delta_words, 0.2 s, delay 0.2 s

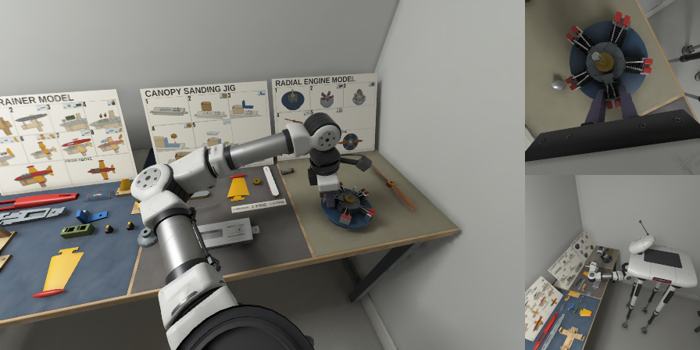R 192 432 365, 30 95 -2, -12 1 -99, 24. Base. Head -11 43. Camera 496, 0 68 73, 100 0 0

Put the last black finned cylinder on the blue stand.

R down 8 open 16 B500500500
